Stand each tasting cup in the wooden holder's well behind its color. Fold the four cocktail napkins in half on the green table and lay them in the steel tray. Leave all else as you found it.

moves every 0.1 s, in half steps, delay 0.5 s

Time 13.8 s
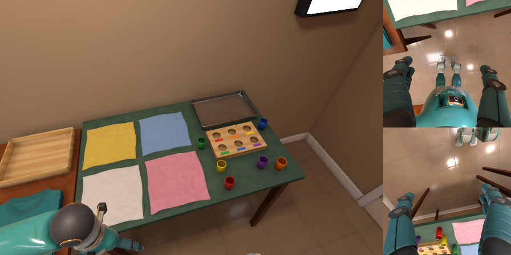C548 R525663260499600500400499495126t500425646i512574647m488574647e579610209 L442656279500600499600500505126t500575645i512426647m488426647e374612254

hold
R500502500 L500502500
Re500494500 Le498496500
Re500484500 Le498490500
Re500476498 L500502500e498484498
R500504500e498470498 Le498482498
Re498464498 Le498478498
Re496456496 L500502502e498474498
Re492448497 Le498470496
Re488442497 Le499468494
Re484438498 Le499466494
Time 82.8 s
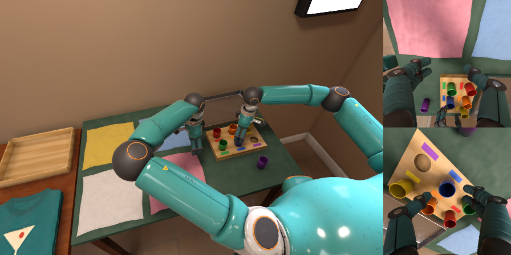C548 R556681400501600501452501412061t500460645i512539647m488539646e630622392 L499670377499600500475500597062t500540646i512462647m488461647e464597313

R551500441498500498500
R549500445
R542504454
R531512465
R518518478
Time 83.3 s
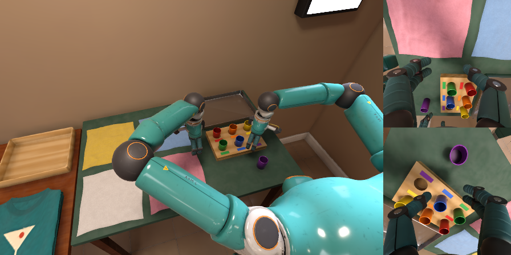C548 R567678386501600500452501412061t500460645i512539647m488539646e641619394 L499670377499600500475500597062t500540646i512462647m488461647e464597313

R507518491
R500514498
hold
hold
hold
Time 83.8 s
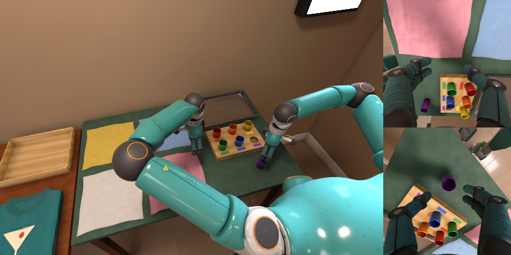C548 R578680374501600500452500412061t500460645i512539647m488539646e649619394 L499670377499600500475500597062t500540646i512462647m488461647e464597313

R498508502
R498516502
R498524502502500500500
R498528502
R498530500
R500530500
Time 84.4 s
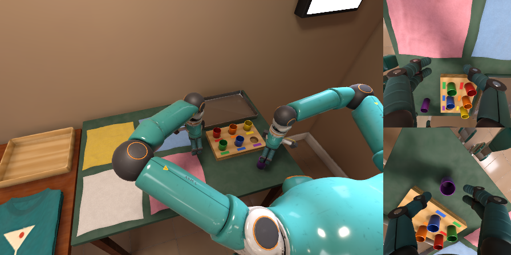C548 R578682373501600500452500412061t500460645i512539647m488539646e650621394 L499670377499600500475500597062t500540646i512462647m488461647e464597313

R500528500
R500528500
R500522500e500506500
R500514500
R500506500
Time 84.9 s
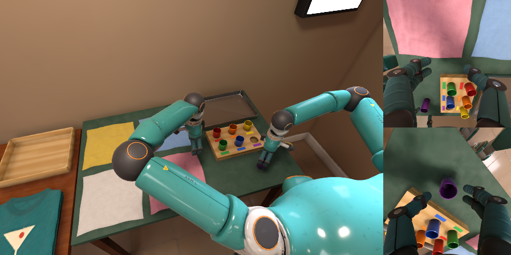C548 R577689374501600500452501412061t500460645i512539647m488539646e649624394 L499670377499600500475500597062t500540646i512462647m488461647e464597313

R500504500
hold
hold
Rt500504500i500496500m500496500
Rt500505500i500495500m500495500
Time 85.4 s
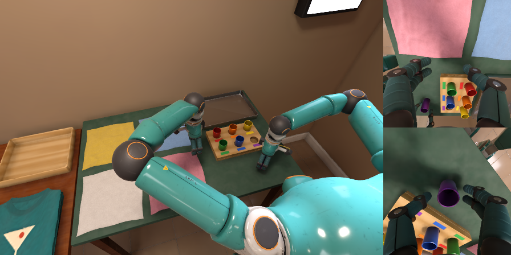C548 R577695374501600501452501412061t500460645i512539647m488539646e649627394 L499670377499600500475500597062t500540646i512462647m488461647e464597313

Rt500505500i500495500m500495500
Rt500505500i500495500m500495500
Rt500505500i500495500m500495500
Rt500505500i500495500m500495500
Rt500505500i500495500m500495500
Rt500505500i500495500m500495500
Rt500505500i500495500m500495500
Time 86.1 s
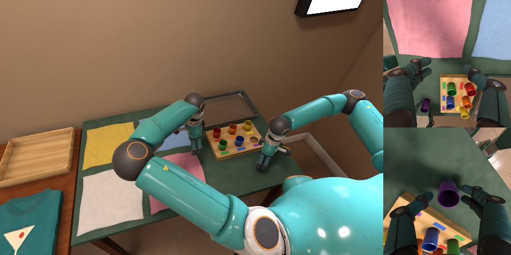C548 R577695374501600501452501412053t500465646i512535647m488535646e649627394 L499670377499600500475500597062t500540646i512462647m488461647e464597314

Rt500505500i500495500m500495500
Rt500501500i500498500m500495500
Rt500503499i500498499m500498499
Rt500507498i500495499m500497499
Rt500510497i500493498m500495498
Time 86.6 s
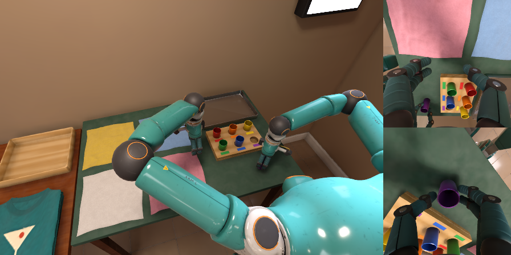C548 R577695374501600501452501412038t500472646i512528647m488527647e649627394 L499670377499600500475500597062t500540646i512462647m488461647e464597313

Rm500494498
Rt500509497i500492498m500493498
hold
hold
R500490500
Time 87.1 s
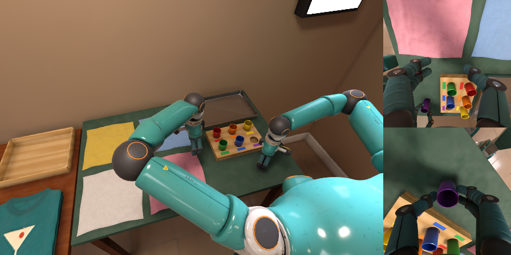C548 R577695374501600501452501412034t500474646i512525647m488525647e649627394 L499670377499600500475500597062t500540646i512462647m488461647e464597314

R500480500
R500466500
R500456500
R498448504
R499448512
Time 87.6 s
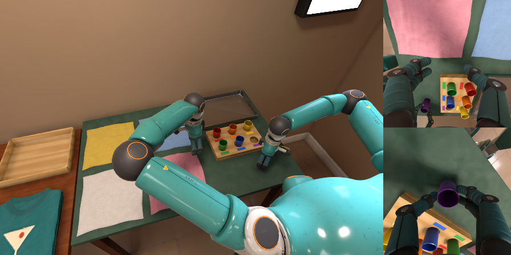C548 R577695374501600501452501412032t500475645i512525647m488525646e649627394 L499670377499600500475500597062t500540646i512462647m488461647e464597313

R497462532
R495480555
R492494565
R493498569
R494498567e502498500
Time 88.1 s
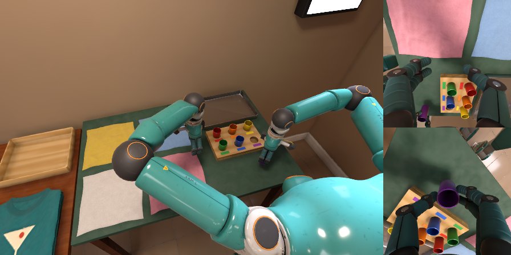C548 R577684375501600501452501412032t500475645i512525647m488525646e649622394 L499670377499600500475500597062t500540646i512462647m488461647e464597313

R494498567502502502500e500496500
R494500565e496500500
R494500561
R495504551
R496510539
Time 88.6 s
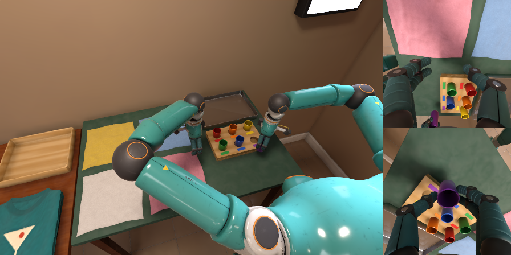C548 R576680390502600500452501412032t500475645i512525647m488525646e650620394 L499670377499600500475500597062t500540646i512462647m488461647e464597314

R498520522
R499524508
R500522502
R500516502
R500510500
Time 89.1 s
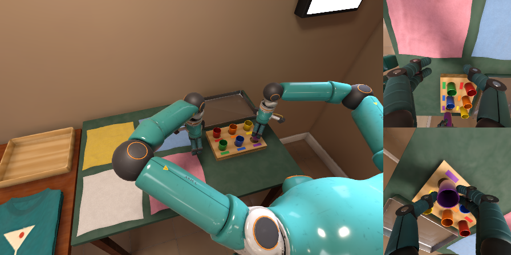C548 R575681406501600500451501413032t500475645i512525647m488525646e649621394 L499670377499600500475500597062t500540646i512462647m488461647e464597313

hold
hold
hold
R502502500
R502504498
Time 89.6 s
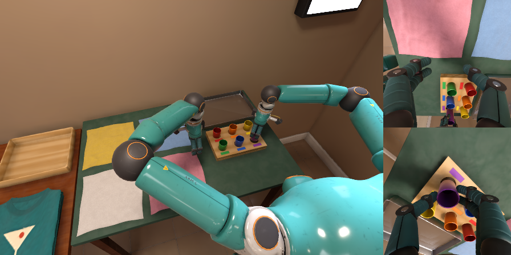C548 R575686407501600501451501413032t500475645i512525647m488525646e649624394 L499670377499600500475500597062t500540646i512462647m488461647e464597313

R502506498
R502506498
R502506498
hold
R500504500
R500506500
R500506500
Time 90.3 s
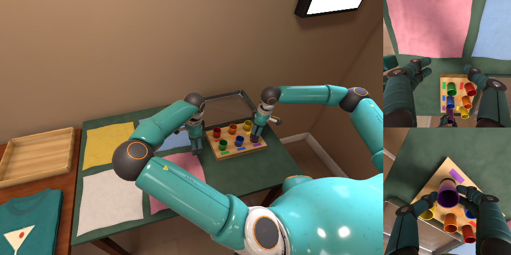C548 R575687407501600501451501413032t500475645i512525647m488525646e649625394 L499670377499600500475500597062t500540646i512462647m488461647e464597313

R500506500
R500508500
R500510500
R500512500
R500514500
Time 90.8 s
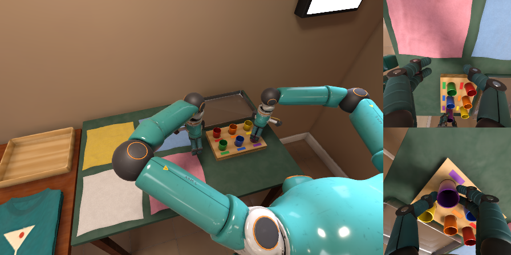C548 R576689407501600501451501413032t500475645i512525647m488525646e649625394 L499670377499600500475500597062t500540646i512462647m488461647e464597313

R500512500
R500510500
hold
hold
Rt500506499i500494499m500495499 L504500498
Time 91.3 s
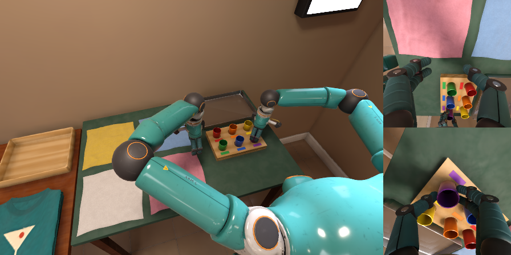C548 R576691407501600501451501413032t500475645i512525647m488525646e649627394 L499670377499600500475500597062t500540646i512462647m488461647e464597313

Rt500502500i500498500m500498500 L510502495
Rt500499500i500501500m500501500 L516502494
Rt500498500i500502500m500502500 L518502494
Rt500497500i500504500m500504500 L521502492
R500500500t500496500i500505500m500504500 L527504487
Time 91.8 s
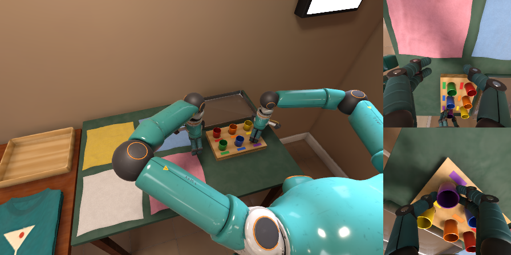C548 R575693407501600501451501413032t500475645i512525646m488524646e649628394 L499670377499600500475500597062t500540646i512462647m488461647e464597313

R500490500t500488500i500512500m500512500 L533504485
R500478500 L538504482
R500464500t500492500 L540506482
R500456498e500470498 L542508480
R501452494 L542508480
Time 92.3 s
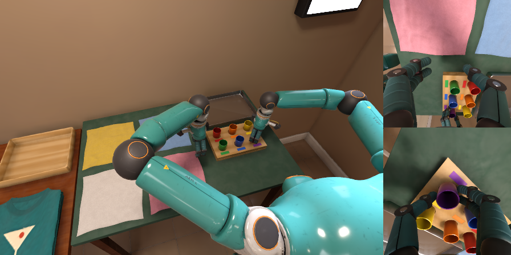C548 R576693407501600501451501413038t500472645i512528647m488527646e649628394 L503671375498600500475500597062t500540646i512462647m488461647e465596314

R505454487500496500500 L544506480
R512468475500488498500 L544506482
R518482462500478498500 L542506482500502500500
R523492452500472500500 L542506482
R525498447498468500500 L542506480
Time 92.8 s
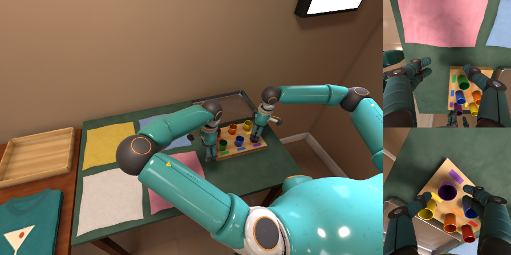C548 R575685406501600501451501413060t500461646i512538647m488538646e649624394 L514672370498600500475500597062t500540646i512462647m488461647e466595316

R525500447498468498500 L544506480
R525502447500468498500 L544506480
R525502447500470500500e522492496 L542506482e522488522
R525502447498470500500 L540506482
R525500447498470498500 L538506482
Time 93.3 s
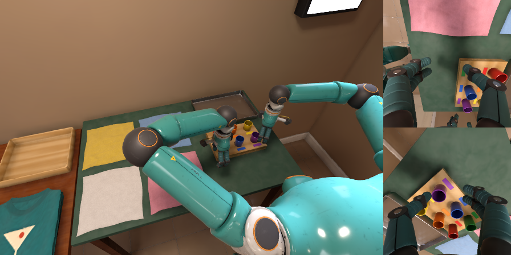C548 R579679397501600501467501406061t500460646i512539647m488538646e654620393 L525674365498600500476500597062t500540646i512462647m488461647e469594321

R523500448498468498500 L537506484
R523500450500468500500 L531504487
R523500452500472500500 L525504488
R520500458498476498500 L519504490
R515500466498480498500 L515502492
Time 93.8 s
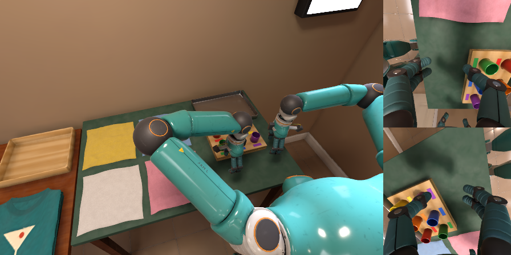C548 R586679383501600501495501400061t500460646i512539647m488538646e660619392 L536676359498600500476500597062t500540646i512462647m488461647e475592327

R510502477500486500500 L512502495
R507500485500492500500 L510502497
R503500494
hold
L500500500
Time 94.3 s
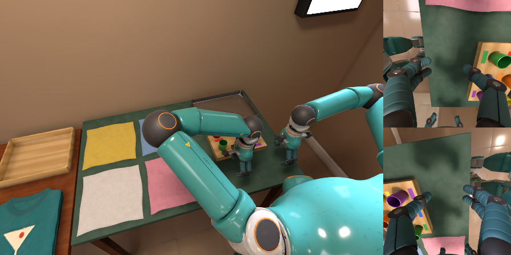C548 R591679370502600500521500402061t500460646i512539647m488538646e663619392 L543677356498600500476500597062t500540646i512462647m488461647e479591332

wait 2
B500502500
B501505500
B502509500
B503513500
B504516500
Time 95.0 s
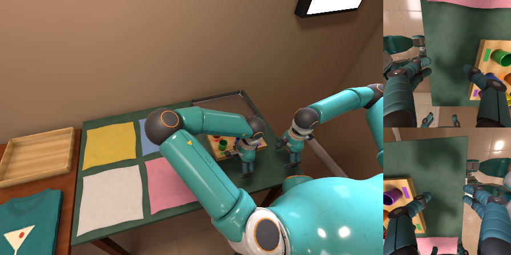C548 R593679368502600501527500404061t500460646i512539647m488538646e663619392 L545677355498600500476500597062t500540646i512462647m488461647e481590333

B504519500
B505523500
B506526500
B506528500
B507530500
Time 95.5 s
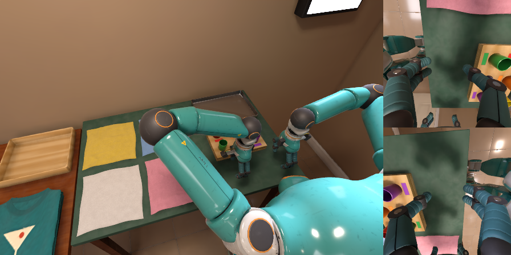C548 R588679367502600500526500404061t500460646i512539647m488538646e659619392 L541677355498600500476500597062t500540646i512462647m488461647e477590333

B507533500
B508535500
B508536500
B508538500
L500500500 B509539499
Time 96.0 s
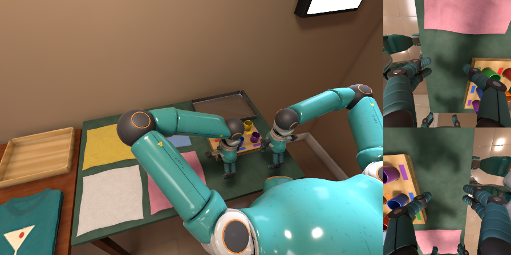C548 R574679367502600500526500404061t500460646i512539647m488538646e646619391 L527677355498600500476500597062t500540646i512462647m488461647e464590332

B509539499
B509539500
B508539500
B508539500
B508538500
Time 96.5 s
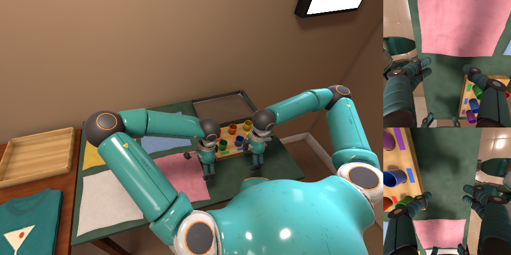C548 R555679366502600500526500404061t500460646i512539647m488538646e627619390 L507677354498600500476500597062t500540646i512462647m488461647e445590332

B508536500
B508534500
B508533500
B507531500
B506528500
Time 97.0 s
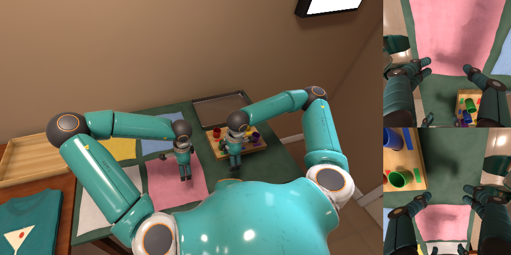C548 R531679365502600501526500404061t500460646i512539647m488538646e601619389 L483677353498600500476500597062t500540646i512462647m488461647e419590331

B505525500
B505522500
L502500500 B505519500
B504516500
B503513500
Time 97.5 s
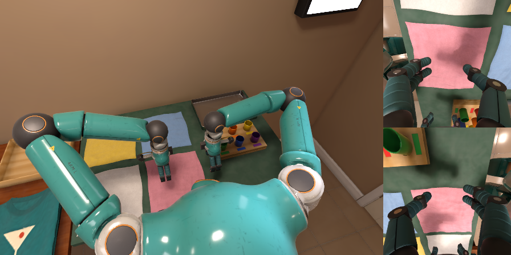C548 R515679365502600500526500404061t500460646i512539647m488538646e587619389 L467677352498600500476500597062t500540646i512462647m488461647e405590330

B502509500
B501505500
hold
hold
hold
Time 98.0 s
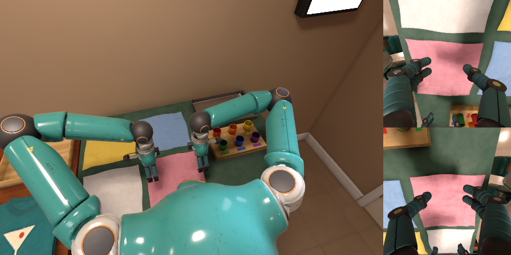C548 R503679364502600500526500404061t500460646i512539647m488538646e574619388 L455677352498600500476500597062t500540646i512462647m488461647e392591330

hold
hold
R500508500 L500510500
R500518502 L502520498
R498532502 L504532496
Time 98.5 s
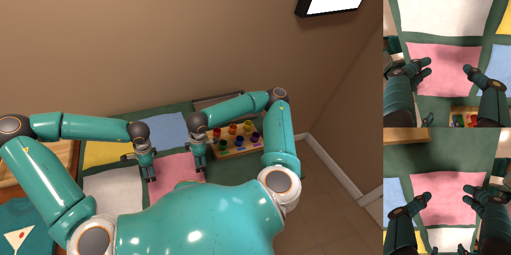C548 R502679364502600501526500404061t500460646i512539647m488538646e572619388 L454677352498600500476500597062t500540646i512462647m488461647e390591330

R498540502500498500500 L504542496500498498500
R498544502500498502500 L504548496
R498546502500498502500 L504548496498498498500
R498544502 L504546496
R498540502 L502544498
R498534502 L500538500e508518515
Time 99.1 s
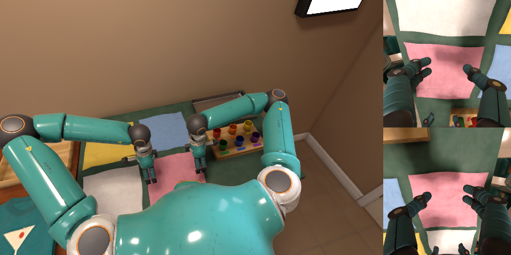C548 R502683365502600501526500404061t500460646i512539647m488538646e572621389 L455681351498600500476500597062t500540646i512462647m488461647e391592332

R500532500 L500534500e507514513
R500526500 L500528500
R500520500 L500524498
R500512500 L500514500
R500510500 L500510500
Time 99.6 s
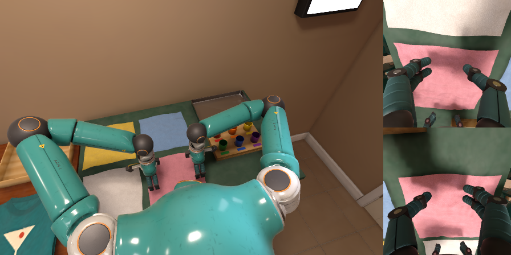C548 R502695365501600501528500404061t500460646i512539647m488538646e572630389 L455695350499600498475501597062t500540646i512462647m488461647e392601338

R500508500 L500508500
R500508500 L500508500
R500508500 L500508500
R500506500 L500508500
R500504500
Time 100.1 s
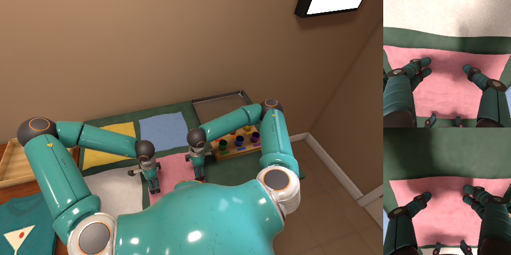C548 R501701365501600501528500404061t500460646i512539647m488538646e572633389 L455700350499600499474501597062t500540646i512462647m488461647e393604340

hold
hold
Li500499500
Rt500504500i500496500m500496500 Lt500496500i500504500m500504500
R500502500t500505500i500495500m500495500 L500502500t500495500i500505500m500505500
